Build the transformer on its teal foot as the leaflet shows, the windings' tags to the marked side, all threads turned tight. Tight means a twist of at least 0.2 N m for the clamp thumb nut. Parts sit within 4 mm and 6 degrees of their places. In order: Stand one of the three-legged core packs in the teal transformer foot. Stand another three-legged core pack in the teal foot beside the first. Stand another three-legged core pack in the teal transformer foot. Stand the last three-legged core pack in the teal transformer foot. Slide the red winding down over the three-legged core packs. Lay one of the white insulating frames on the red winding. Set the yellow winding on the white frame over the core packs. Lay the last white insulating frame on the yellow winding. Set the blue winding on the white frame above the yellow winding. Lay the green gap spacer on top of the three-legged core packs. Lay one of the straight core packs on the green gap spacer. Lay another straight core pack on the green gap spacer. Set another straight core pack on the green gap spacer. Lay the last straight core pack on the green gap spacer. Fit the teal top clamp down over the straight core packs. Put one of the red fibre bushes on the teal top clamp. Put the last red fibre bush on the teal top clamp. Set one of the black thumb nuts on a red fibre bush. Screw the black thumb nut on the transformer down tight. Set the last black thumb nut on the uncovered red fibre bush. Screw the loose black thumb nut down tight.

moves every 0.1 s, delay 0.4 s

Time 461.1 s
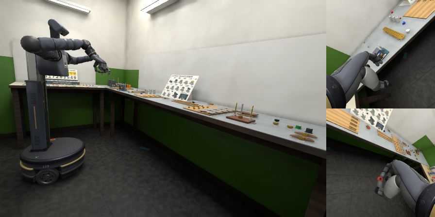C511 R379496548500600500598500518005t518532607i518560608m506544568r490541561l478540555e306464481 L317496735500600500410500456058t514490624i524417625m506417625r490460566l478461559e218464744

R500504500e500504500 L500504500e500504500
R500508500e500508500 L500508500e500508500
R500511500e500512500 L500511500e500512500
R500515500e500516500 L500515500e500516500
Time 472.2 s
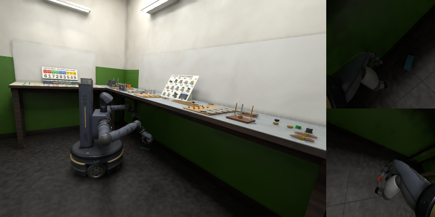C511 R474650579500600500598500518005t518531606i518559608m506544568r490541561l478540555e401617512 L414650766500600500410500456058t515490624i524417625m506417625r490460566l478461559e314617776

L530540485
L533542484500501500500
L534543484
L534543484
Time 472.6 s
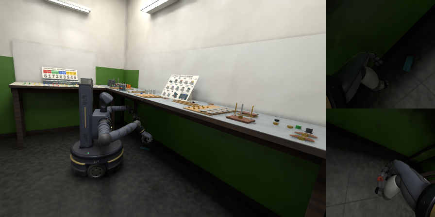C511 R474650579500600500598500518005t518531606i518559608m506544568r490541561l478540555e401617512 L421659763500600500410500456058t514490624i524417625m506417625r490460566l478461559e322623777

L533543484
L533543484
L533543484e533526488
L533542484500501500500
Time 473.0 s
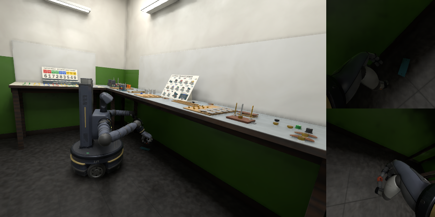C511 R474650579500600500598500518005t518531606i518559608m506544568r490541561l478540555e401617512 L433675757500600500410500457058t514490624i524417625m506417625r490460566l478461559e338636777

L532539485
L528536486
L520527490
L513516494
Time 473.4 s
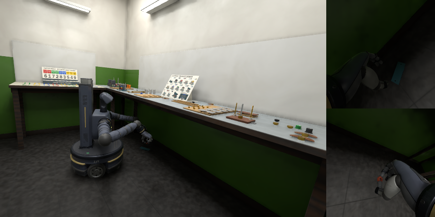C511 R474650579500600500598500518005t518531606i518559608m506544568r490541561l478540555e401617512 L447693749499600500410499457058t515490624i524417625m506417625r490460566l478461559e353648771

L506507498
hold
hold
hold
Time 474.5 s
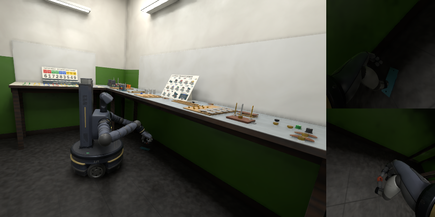C511 R474650579500600500598500518005t518531606i518559608m506544568r490541561l478540555e401617512 L459708744500600500409500458058t515490624i524417625m506417625r490460566l478461559e362655765

L493538516500473499500
L492543517501470500500e508520482
L493541516501471500500e510518481
L495534514501476499500
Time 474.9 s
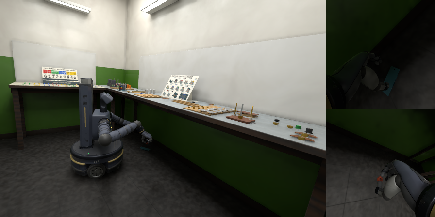C511 R474650579500600500598500518005t518531606i518559608m506544568r490541561l478540555e401617512 L458716747500600500419500441071t514496624i524410625m506410625r490460566l478461559e362660762

L496523510501483500500
L497514505501490500500
L499505502500495500500
L500502501
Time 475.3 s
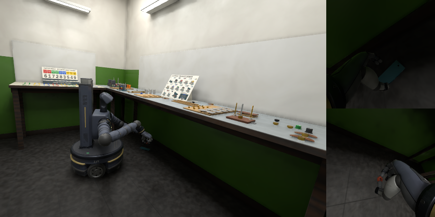C511 R474650579500600500598500518005t518531606i518559608m506544568r490541561l478540555e401617512 L455733754501600501450501414071t514496624i524410625m506410625r490460566l478461559e366668754

hold
hold
hold
hold
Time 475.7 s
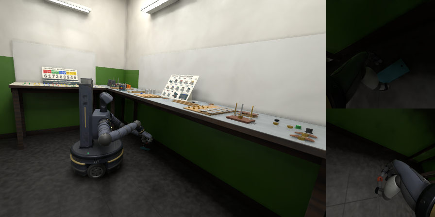C511 R474650579500600500598500518005t518531606i518559608m506544568r490541561l478540555e401617512 L454736756500600501458501409071t514496624i524410625m506410625r490460566l478461559e367670752

hold
L500505500
L500511501
L500515501
L501516500500500499500
L500515500
L500512500
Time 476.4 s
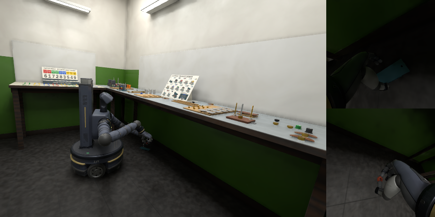C511 R474650579500600500598500518005t518531606i518559608m506544568r490541561l478540555e401617512 L454738756500600501458501409071t514496624i524410625m506410625r490460566l478461559e367671751

L500510500
L500510500
L500509500
L500508500
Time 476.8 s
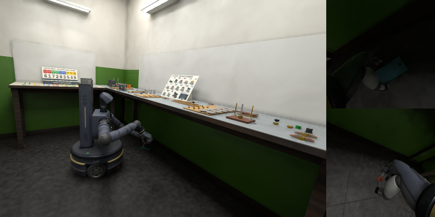C511 R474650579500600500598500518005t518531606i518559608m506544568r490541561l478540555e401617512 L455744756501600501458501409071t514496624i524410625m506410625r490460566l478461559e368673749

hold
hold
hold
Lt501493500i500507500m500505500
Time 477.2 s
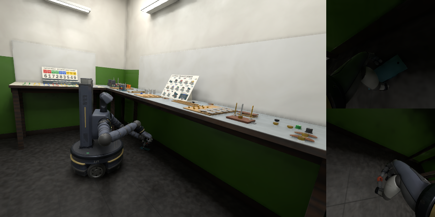C511 R474650579500600500598500518005t518531606i518559608m506544568r490541561l478540555e401617512 L455749756501600501458501409071t514496624i524410625m506410625r490460566l478461559e368674747

hold
Lt500493500i500507500m500505500
Lt500494500i500506500m500505500
Li500506500m500505500
Lt500496500i500500501m500505500
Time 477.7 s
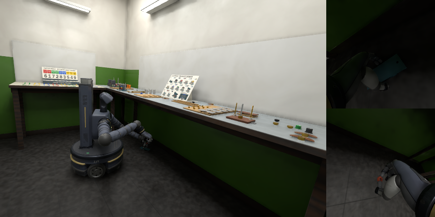C511 R474650579500600500598500518005t518531606i518559608m506544568r490541561l478540555e401617512 L455749756501600501458501409062t515492624i524415625m506414625r490460566l478461559e368674747

Lt500501500i500499500m500505500
Lt500497500i500502500m500501500r500500499
Lt501491499i500505499m500503499r500500498l501500499
Lt501485499i499508500m500505499r500500497l501500497
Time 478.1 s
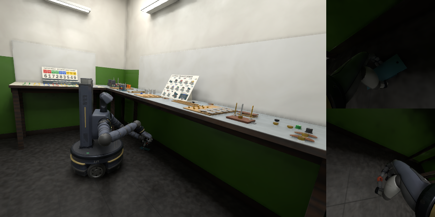C511 R474650579500600500598500518005t518531606i518559608m506544568r490541561l478540555e401617512 L455749756501600501458501409055t515488624i524419625m506418625r490460566l478461559e368674747

Lt501484499m500506499r500500497
Li499508500m500507499r500500497l501500497
Lt501485498i500509499m500508498r500500497
Lr500500497l500500498
Lr500500497l500500498
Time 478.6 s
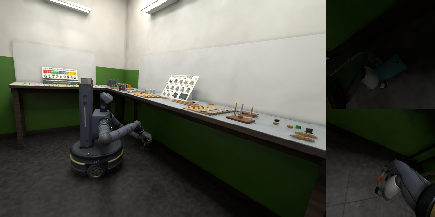C511 R474650579500600500598500518005t518531606i518559608m506544568r490541561l478540555e401617512 L455749756501600501458501409053t515487624i523419626m506419625r490460564l479461557e368674747

hold
L500498500i499508499m500507499r500499497l500499498
L500496500
L500494500
L500491500r500499498l500499498
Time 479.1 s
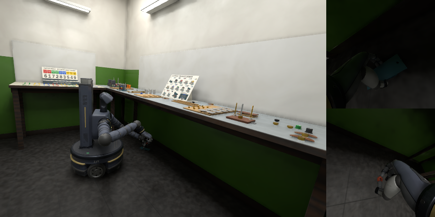C511 R474650579500600500598500518005t518531606i518559608m506544568r490541561l478540555e401617512 L455749756501600501458501409052t515487624i524420626m506420625r490460559l479460554e368674747

L501489500e500494506
L501489500
Lr499498499
hold
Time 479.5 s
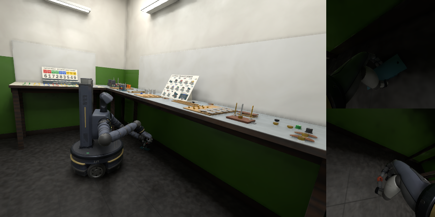C511 R474650579500600500598500518005t518531606i518559608m506544568r490541561l478540555e401617512 L454747756501600501458501409052t515487624i524420625m506420625r490459557l478459552e368674748

hold
L500494500
L500489500
L501485501
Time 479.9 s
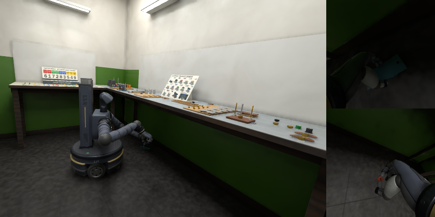C511 R474650579500600500598500518005t518531606i518559608m506544568r490541561l478540555e401617512 L455745756501600501458501409052t515487624i524420625m506420625r490457556l478459551e368672749

L500484500
L500484500
L500485500
L500486500
L500487500
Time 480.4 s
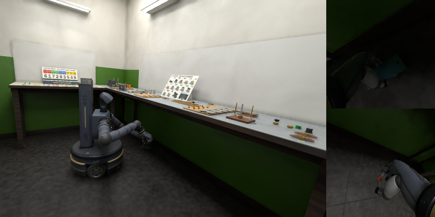C511 R474650579500600500598500518005t518531606i518559608m506544568r490541561l478540555e401617512 L455740756501600501458501409052t515487624i524420625m506420625r490457556l478459551e367671751

L500492500
hold
hold
hold
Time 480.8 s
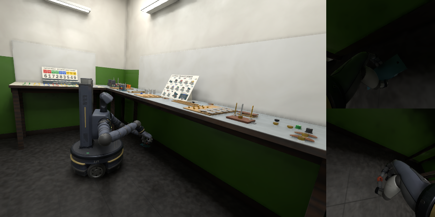C511 R474650579500600500598500518005t518531606i518559608m506544568r490541561l478540555e401617512 L455734756501600501458501409052t515487624i524420625m506420625r490457556l478459551e367669753

L500492500
L500485500
L499479501500501500500
L496477501500502500500
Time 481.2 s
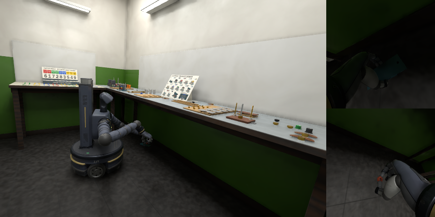C511 R474650579500600500598500518005t518531606i518559608m506544568r490541561l478540555e401617512 L455734756501600501458501409052t515487624i524420625m506420625r490457556l478459551e366669753

L492472502500504500500e490487516
L487469503500506500500
L484468504500508500500
L484468504500508500500
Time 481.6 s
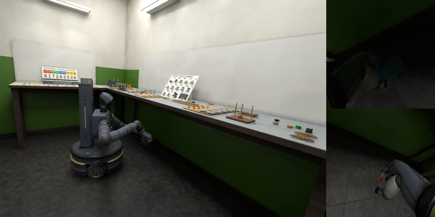C511 R474650579500600500598500518005t518531606i518559608m506544568r490541561l478540555e401617512 L454727756501600501457501410052t515487624i524420625m506420625r490457556l478459551e365667756

L484468504500508501500
L484469504500508501500
L484468504499508500500
L484469504499508500500
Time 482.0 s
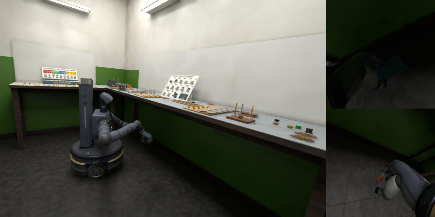C511 R474650579500600500598500518005t518531606i518559608m506544568r490541561l478540555e401617512 L448715757501600501449502414052t515487624i524420625m506420625r490457556l478459551e358660764

L484468504500508500500e481477513
L484469504500508500500
L483468505500507500500
L483469504500507501500
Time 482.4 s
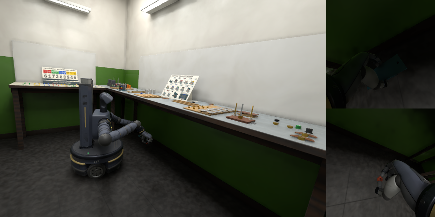C511 R474650579500600500598500518005t518531606i518559608m506544568r490541561l478540555e401617512 L441701759501600501439501421052t515487624i524420625m506420625r490457556l478459551e349653770

L484468504500508501500
L484468504499508500500
L484468504499508500500
L484469504500508500500
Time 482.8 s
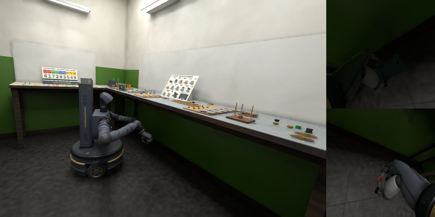C511 R474650579500600500598500518005t518531606i518559608m506544568r490541561l478540555e401617512 L433687761501600501430501429052t515487624i524420625m506420625r490457556l478459551e341643774

L484469504500508500500
L483469504500508500500
L483468504500508500500
L484468504500508501500
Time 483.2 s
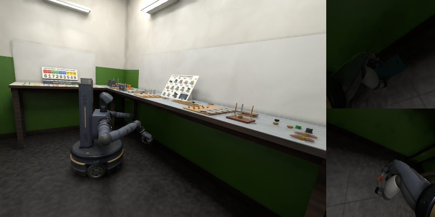C511 R474650579500600500598500518005t518531606i518559608m506544568r490541561l478540555e401617512 L428675763501600500422501437052t515487624i524420625m506420625r490457556l478459551e331634777

L484468504499508501500
L484470504499507500500
L487475503500506500500
L491483502500504500500
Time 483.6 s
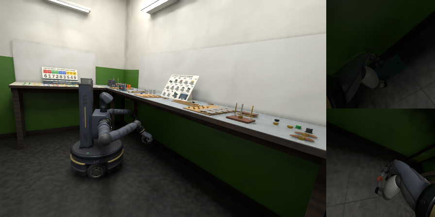C511 R474650579500600500598500518005t518531606i518559608m506544568r490541561l478540555e401617512 L420662764501600501415501447052t515487624i524420625m506420625r490457556l478459551e322624777

L496491501500502500500
hold
L500499500
hold
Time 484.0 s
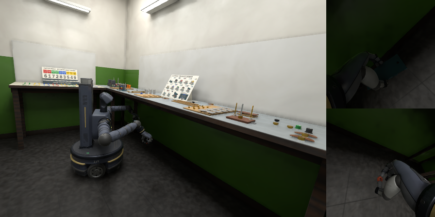C511 R474650579500600500598500518005t518531606i518559608m506544568r490541561l478540555e401617512 L414651766500600500411500455052t515487624i524420625m506420625r490457556l478459551e315617776

hold
B495500500
B486500500
B475500500
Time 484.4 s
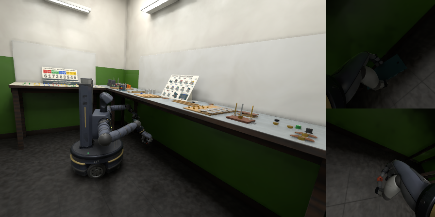C511 R474650579500600500598500518005t518531606i518559608m506544568r490541561l478540555e401617512 L414650766500600500410500456052t515487624i524420625m506420625r490457556l478459551e315617776

B466500500
B457500500
B449500500
B442500500
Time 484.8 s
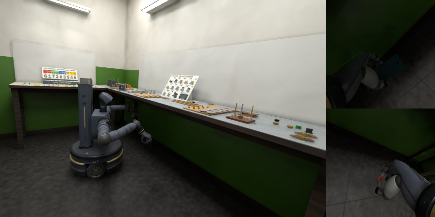C511 R471650578500600500598500518005t518531606i518559608m506544568r490541561l478540555e395617510 L410650765500600500410500456052t515487624i524420625m506420625r490457556l478459551e309617774

B437500500
B433500500
B431500500
B431500500
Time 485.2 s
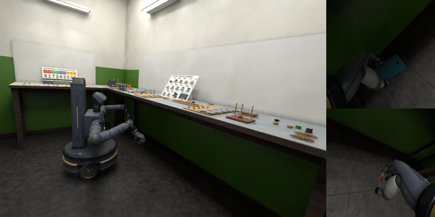C511 R452650572500600500598500518005t518531606i518559608m506544568r490541561l478540555e375617504 L392650759500600500410500456052t515487624i524420625m506420625r490457556l478459551e289617768

B432500500
B434500500
B438500500
B444500500
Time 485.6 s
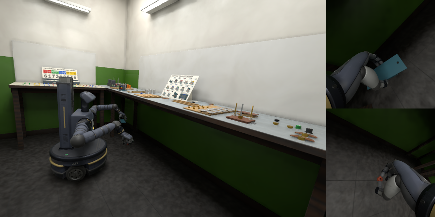C511 R425650563500600500598500518005t518531606i518559608m506544568r490541561l478540555e347617495 L364650750500600500410500456052t515487624i524420625m506420625r490457556l478459551e262617759

B451500500
B458500500
B467500500
B477500500
